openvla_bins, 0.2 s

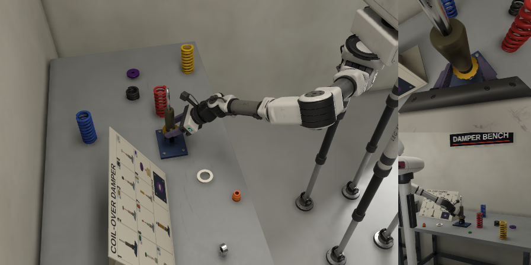R -102 -15 1483, -76 33 56, 17 -72 67, 57. Base. Camera 1937, 0 -68 -73

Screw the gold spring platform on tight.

128 128 128 128 167 170 109 128 128 128
